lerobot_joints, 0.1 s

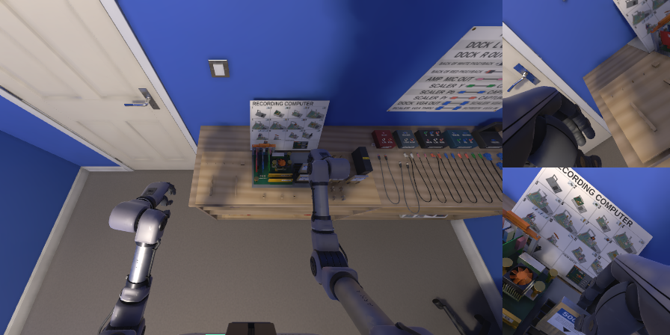R joints 14 2 90 2 -66 0, 571 -287 190, 3 0 -100, 100 0 3, 3, tips 14 37 124, 21 55 126, 5 55 125, -12 42 56, -28 39 51. L joints -15 20 130 11 -77 15, 391 330 246, 0 0 -100, -100 -3 0, 21, tips 15 -29 125, 22 -65 125, 5 -64 125, -11 -40 66, -27 -37 59. Torso joints 776. Base. Head 0 66. Camera 220 0 926, 41 0 -91, 0 -100 0
{"right_j1.pos": 14.3, "right_j2.pos": 2.5, "right_j3.pos": 90.3, "right_j4.pos": 2.3, "right_j5.pos": -65.9, "right_j6.pos": 0.1, "right_grip.pos": 3, "right_thumb_x.pos": 14.1, "right_thumb_y.pos": 37.3, "right_thumb_z.pos": 123.8, "right_index_x.pos": 21.1, "right_index_y.pos": 55.0, "right_index_z.pos": 125.7, "right_middle_x.pos": 5.0, "right_middle_y.pos": 55.3, "right_middle_z.pos": 125.0, "right_ring_x.pos": -11.7, "right_ring_y.pos": 42.0, "right_ring_z.pos": 56.0, "right_little_x.pos": -27.6, "right_little_y.pos": 39.4, "right_little_z.pos": 50.8, "left_j1.pos": -15.0, "left_j2.pos": 20.0, "left_j3.pos": 130.1, "left_j4.pos": 11.3, "left_j5.pos": -76.9, "left_j6.pos": 14.7, "left_grip.pos": 22, "left_thumb_x.pos": 14.8, "left_thumb_y.pos": -28.8, "left_thumb_z.pos": 124.6, "left_index_x.pos": 22.0, "left_index_y.pos": -64.6, "left_index_z.pos": 125.3, "left_middle_x.pos": 5.0, "left_middle_y.pos": -64.3, "left_middle_z.pos": 125.2, "left_ring_x.pos": -11.3, "left_ring_y.pos": -40.1, "left_ring_z.pos": 65.9, "left_little_x.pos": -27.0, "left_little_y.pos": -37.3, "left_little_z.pos": 59.5, "t1.pos": 776.1, "forward.pos": 0.0, "left.pos": 0.0, "turn_left.pos": 0.0, "pan.pos": 0.1, "tilt.pos": 65.8}

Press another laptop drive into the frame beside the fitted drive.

{"right_j1.pos": 13.7, "right_j2.pos": 2.4, "right_j3.pos": 86.1, "right_j4.pos": 2.2, "right_j5.pos": -60.9, "right_j6.pos": 0.0, "right_grip.pos": 0, "right_thumb_x.pos": 21.5, "right_thumb_y.pos": 78.5, "right_thumb_z.pos": 99.7, "right_index_x.pos": 19.1, "right_index_y.pos": 31.4, "right_index_z.pos": 113.8, "right_middle_x.pos": 5.0, "right_middle_y.pos": 36.3, "right_middle_z.pos": 113.2, "right_ring_x.pos": -11.5, "right_ring_y.pos": 41.2, "right_ring_z.pos": 56.4, "right_little_x.pos": -27.3, "right_little_y.pos": 39.1, "right_little_z.pos": 51.5, "left_j1.pos": -15.0, "left_j2.pos": 20.1, "left_j3.pos": 130.1, "left_j4.pos": 11.4, "left_j5.pos": -76.9, "left_j6.pos": 14.8, "left_grip.pos": 21, "left_thumb_x.pos": 14.9, "left_thumb_y.pos": -28.9, "left_thumb_z.pos": 124.6, "left_index_x.pos": 21.8, "left_index_y.pos": -65.0, "left_index_z.pos": 125.2, "left_middle_x.pos": 5.0, "left_middle_y.pos": -64.6, "left_middle_z.pos": 125.2, "left_ring_x.pos": -11.6, "left_ring_y.pos": -40.5, "left_ring_z.pos": 65.2, "left_little_x.pos": -27.3, "left_little_y.pos": -37.3, "left_little_z.pos": 59.0, "t1.pos": 776.2, "forward.pos": 0.0, "left.pos": 0.0, "turn_left.pos": 0.0, "pan.pos": 0.1, "tilt.pos": 65.8}
